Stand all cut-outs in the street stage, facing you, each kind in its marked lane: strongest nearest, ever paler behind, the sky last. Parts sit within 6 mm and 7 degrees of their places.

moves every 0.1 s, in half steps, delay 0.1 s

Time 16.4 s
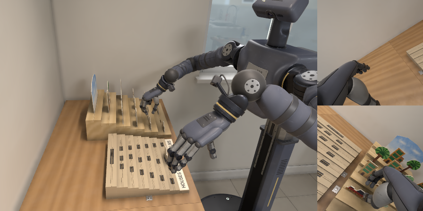C527 R496652531500600500401500484019t515530624i524564626m506564625r490540565l479539560e556607608 L526597370500600500595500531096t515512623i521394624m504394625r487393622l472396602e620582357

hold
hold
R502512499
R502526499
R502534499
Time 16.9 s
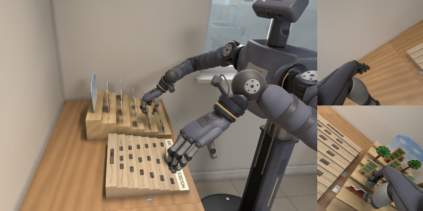C527 R496652531500600500401500484019t515530624i524564626m506564625r490540565l479539560e556608608 L526597370500600500595500531096t515512623i521394624m504394625r487393622l472396602e620582357

R500534500t500503500i500495500m500496500
R500528500t500504500
R500522500t500504500i499494500m500496500
Rt500504500i499494500m500496500
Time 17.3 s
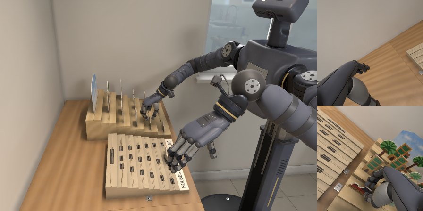C527 R496660531500600500401500484014t515532624i524560626m506561625r490540565l479539560e558610607 L526597370500600500595500531096t515512623i521394624m504394625r487393622l472396602e620582357

R500504500t500504500i500494500m500496500
Rt500504500i500494499m500495500
Rt500504500i500495499m500495500
Rt500502500i500498500m500495500
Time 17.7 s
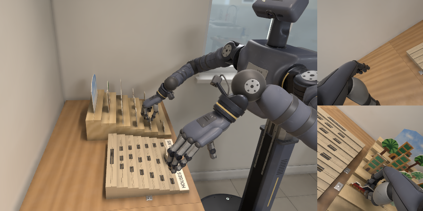C527 R496662531500600500401500484003t515536624i524553626m506556625r490540565l479539560e558611607 L526597370500600500595500531096t515512623i521394624m504394625r487393622l472396602e620582357

Rt500501500m500500499
Rt500507497i499496498m500499498r500500499l500500499
Rt501514495i498493497m500496497r500500497l500500497
R500496500t502517493i497492496m499494497l501500497
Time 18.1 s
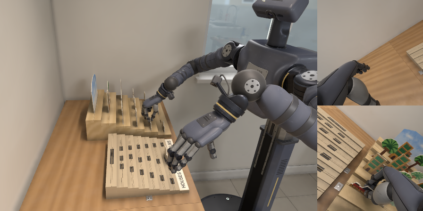C527 R496662531500600500401500484000t515537624i524552626m506553624r490540565l479539559e558611607 L526597370500600500595500531096t515512623i521394624m504394625r487393622l472396602e620582357

R500480500t502515494i497491496r500500497
R501460497m499494498r500500497l501501498
R504454487l500500498e485490496
R505458470499502503500r499500497l500500498e478504482
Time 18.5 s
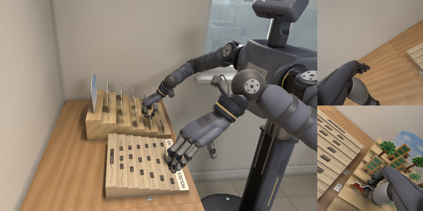C527 R496658530500600500401500484000t515539623i523552625m506553624r491540561l479539556e557610607 L526597370500600500595500531096t515512623i521394624m504394625r487393622l472396602e620582357

R510468436m500494497l500500498
R517476409r500501497l500501498
R518482394499498503500
R518490390l500501498
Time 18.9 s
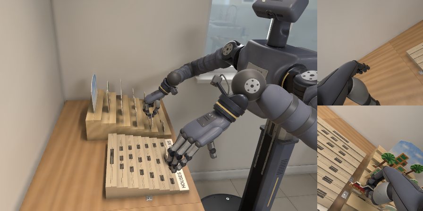C527 R498651521499600499401499485000t515539623i523552625m506552624r490540559l479540554e550616598 L527597370500600500595500531096t515512623i521394624m504394625r487393622l472396602e620582357

R520496389501500502500
R521500391500500504500r499501499e466536392
R519506392e472526395
R518510394499500503500
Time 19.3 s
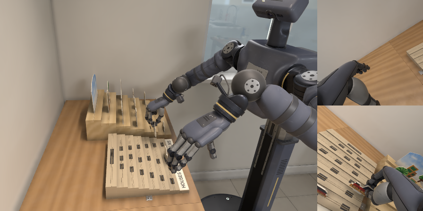C527 R503649494496600499401496484000t515539623i523552625m506552624r490541557l478541552e542627574 L526597370500600500595500531096t515512623i521394624m504394625r487393622l472396602e620582357

R518514399499500503500t502514495r500502499l500501499
R518520408499500503500
R514528430499500503500
R510534453
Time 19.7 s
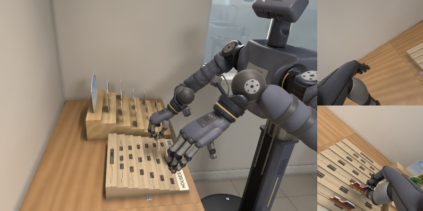C527 R507652472494600499401494484000t515539624i523552625m506552624r490543556l478542551e540631553 L526597370500600500595500531096t515512623i521394624m504394625r487393622l472396602e620582357

R504536478
R502532495
R499520503e502500508
hold
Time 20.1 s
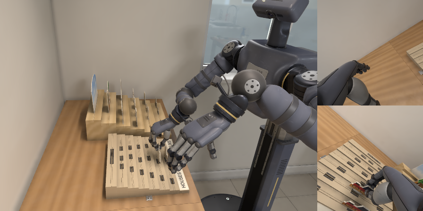C527 R508659465494600499401494484000t515539624i523552625m506552624r490543556l478542551e542634548 L526597370500600500595500531096t515512623i521394624m504394625r487393622l472396602e620582357

hold
hold
R500502500501500502500
R500506500503502501500
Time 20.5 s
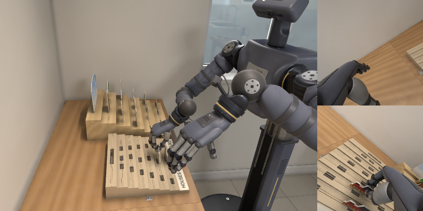C527 R508660465494600499402493484000t515539624i523552625m506552624r490543556l478542551e542633549 L526597370500600500595500531096t515512623i521394624m504394625r487393622l472396602e620582357

R502510499503502501500
R502510499
R500510500
R501510502
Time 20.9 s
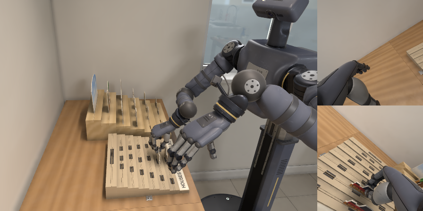C527 R508662465493600501401493485000t515539624i523552625m506552624r490543556l478542551e542634548 L526597370500600500595500531096t515512623i521394624m504394625r487393622l472396602e620582357

R501510502
R500510500
R500510500
R500508500
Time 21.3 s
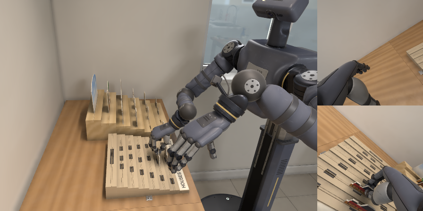C527 R508664465493600501401493485000t515539624i523552625m506552624r490543556l478542551e543634548 L526597370500600500595500531096t515512623i521394624m504394625r487393622l472396602e620582357

R500506500
hold
hold
Rt501507498i499496499m500497499
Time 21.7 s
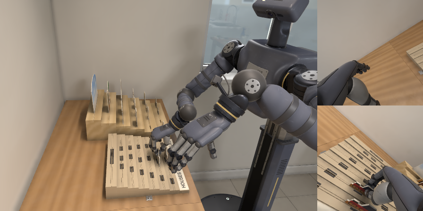C527 R508665465493600500401493485000t515539624i523552625m506552624r490543556l478542551e543635548 L527597370500600500595500531096t515512623i521394624m504394625r487393622l472396602e620582357

R498504501t500501500i500499500m500499500
R500502500t500499500i500502500m500502500
R500496500t500498500i500503500m500503500
R500480500t500497500i500504500m500504500
R499460503t500492500i500510500m500508500r500499502l500499501
R500454513t500494500m500508501r500496504l501497503
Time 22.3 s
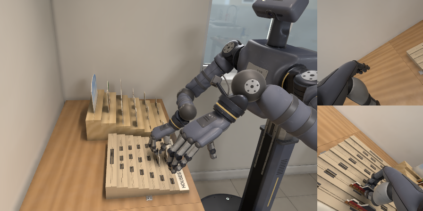C527 R508665465493600501401493485003t515536624i523554625m506555624r490543556l478542551e543634548 L526597370500600500595500531096t515512623i521394624m504394625r487393622l472396602e620582357

R501456529m500506501r500499505l500499504
R498458557r500499503l500499503e489484548
R496462585501500497500r500501504l501499505e492482578
R496470603m500501500e503482595
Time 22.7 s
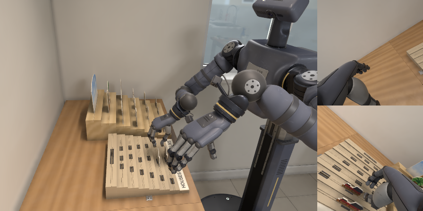C527 R508654472493600500401493485018t515530624i523564625m506563625r490541560l478540554e540632553 L526597370500600500595500531096t515512623i521394624m504394625r487393622l472396602e620582357

R499480608r500501503l501500504e515478605
R499484608501500497500r500500502e522472610
R496486607e527464612
R496490607r500499501
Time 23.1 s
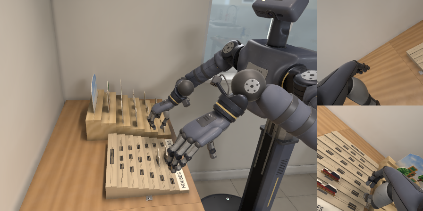C527 R507649495494600501401494485019t515530624i523564625m506564625r490542564l479539559e543627575 L526597370500600500595500531096t515512623i521394624m504394625r487393622l472396602e620582357

R497492609499500498500
R497494609r500499501
R497496609501500497500
R497496609501500497500i501500500
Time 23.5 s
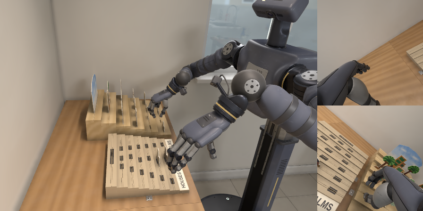C527 R506647519495600500401495485019t515530624i523564625m506564625r490541565l479539560e552615600 L526597370500600500595500531096t515512623i521394624m504394625r487393622l472396602e620582357

R497498609
R497500609499500498500
R494500608
R494500608501500497500e534322523
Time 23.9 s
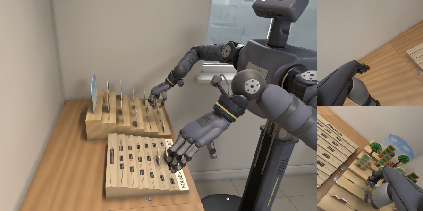C527 R506647543497600500401497485019t515530624i524564625m506564625r490540566l479539560e565587620 L526597370500600500595500531096t515512623i521394624m504394625r487393622l472396602e620582357

R496502607e530344501
R495502610499500498500e530378489
R498506611
R498508611
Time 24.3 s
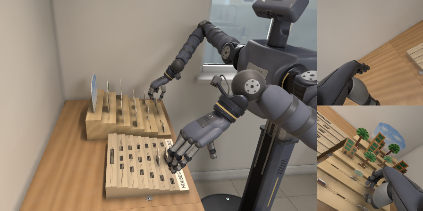C527 R505647566498600500401499484019t515530624i524564625m506564625r490540566l479539560e571553621 L526597370500600500595500531096t515512623i521394624m504394625r487393622l472396602e620582357

R497510609501500497500
R496516603
R497520596
R498524580
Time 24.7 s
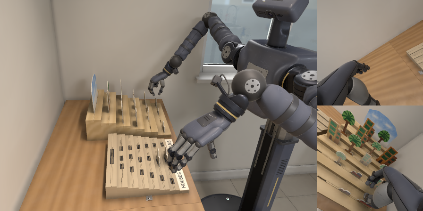C527 R504649587500600500401500485019t515530624i524564625m506564625r490540566l479539560e576543620 L527597370500600500595500531096t515512623i521394624m504394625r487393622l472396602e620582357

R498528559
R500534531
R499532512
R499520503
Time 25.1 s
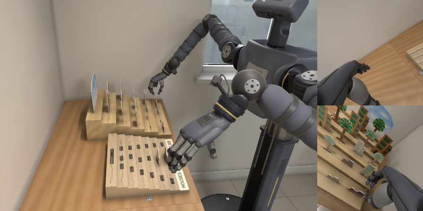C527 R504655603500600500401500485019t515530624i524564625m506564625r490540566l479539560e577547621 L526597370500600500595500531096t515512623i521394624m504394625r487393622l472396602e620582357

R500506500500500500500
hold
hold
R500512500
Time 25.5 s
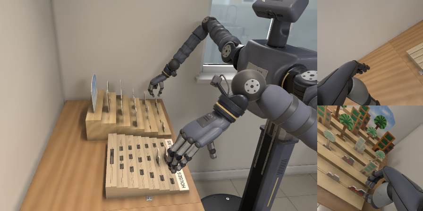C527 R503659604500600500401500484019t515530624i524564625m506564625r490540566l479539560e577550622 L526597370500600500595500531096t515512623i521394624m504394625r487393622l472396602e620582357

R500524500
R500532500
R500534500t500503500i500496500m500496500
R500528500t500504500i500495500m500495500
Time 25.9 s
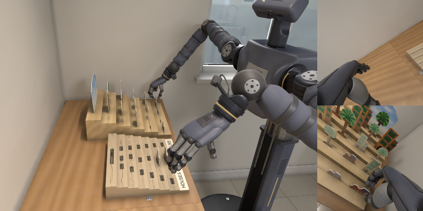C527 R503664604500600500401500484019t515530624i524564625m506564625r490540566l479539560e576554623 L526597370500600500595500531096t515512623i521394624m504394625r487393622l472396602e620582357

R500520500i500495500m500495500
R499510498t500503500i500494500m500495500
Rt500503500i500495500m500495500
R500500500t500503501i499494500m500495500
